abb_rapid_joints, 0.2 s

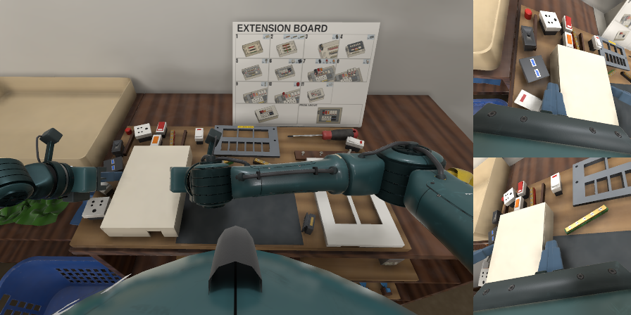R joints 63 10 -92 106 21 -75 95, 439 106 60, 61 34 -72, 20 -94 -27, 0. L joints 38 82 -65 122 54 -29 45, 440 287 59, 60 -35 -72, -23 -94 27, 0. Torso joints 381. Base. Head 0 49. Camera 107 0 506, 66 0 -75, 0 -100 0
T_ROB_R: MoveAbsJ [63.1,10.2,-92.1,105.5,21.4,-74.6,95.3], vmax, fine, tool0;
T_ROB_R: g_MoveTo 0.0;
T_ROB_L: MoveAbsJ [38.2,82.2,-65.5,121.8,53.7,-28.6,45.1], vmax, fine, tool0;
T_ROB_L: g_MoveTo 0.0;
Set_torso [380.6];
Set_base [0.0,0.0,0.0];
Set_head [-0.2,48.8];

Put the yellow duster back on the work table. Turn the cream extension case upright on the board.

T_ROB_R: MoveAbsJ [63.0,9.0,-92.0,104.4,21.4,-74.7,95.2], vmax, fine, tool0;
T_ROB_L: MoveAbsJ [38.1,81.3,-65.2,122.4,52.0,-29.6,46.8], vmax, fine, tool0;
T_ROB_L: g_MoveTo 0.1;
Set_head [-0.3,48.7];
